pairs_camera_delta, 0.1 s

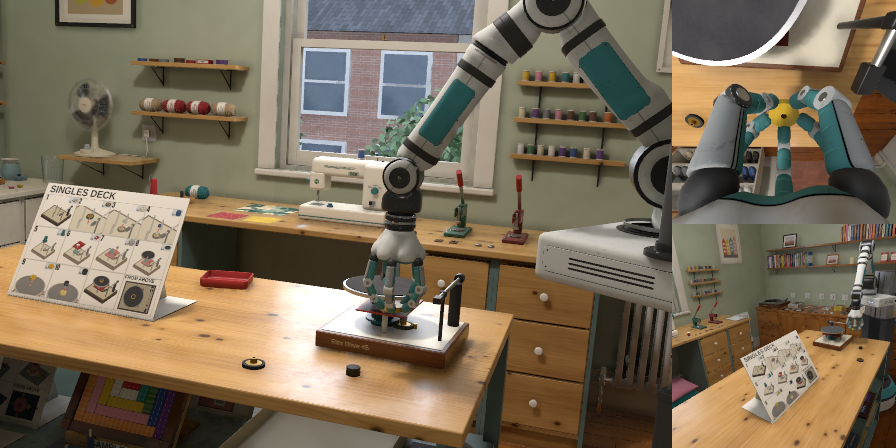R 116 155 1483, -5 98 18, 29 18 -94, 32, tips 0 -24 145, 23 -8 145, 15 19 146, -14 19 145, -24 -8 146. Base. Camera 538, 5 -98 -17

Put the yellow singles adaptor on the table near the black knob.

position x=+1 y=+37 z=-39 rotation rx=-0.3 ry=+0.0 rz=+0.1 grip=-15 thumb thumb_x=+0 thumb_y=+7 thumb_z=-3 index index_x=-12 index_y=+5 index_z=-6 middle middle_x=-8 middle_y=-10 middle_z=-6 ring ring_x=+8 ring_y=-11 ring_z=-6 little little_x=+14 little_y=+5 little_z=-6 | base forward=+0 left=+0 turn_left=+0.0
